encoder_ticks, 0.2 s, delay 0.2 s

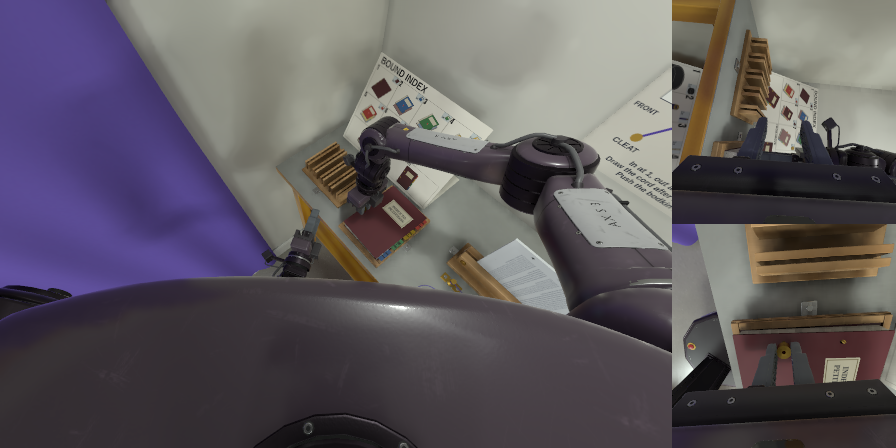R joints 69 13 -101 65 -68 -12 -83, 495 -53 72, 0 0 -100, 72 -70 0, 16. L joints -16 23 -50 90 44 17 -69, 431 87 113, 98 -21 -5, 5 -1 100, 40. Torso joints 835. Base. Camera 116 5 763, 42 3 -91, 8 -100 0
2835,2194,902,2793,1277,1909,1099,16,1869,2313,1480,3068,2544,2238,1258,40,835,0,0,2048

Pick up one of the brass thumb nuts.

2822,2186,894,2772,1295,1908,1086,0,1869,2313,1480,3067,2545,2238,1258,40,835,0,0,2048
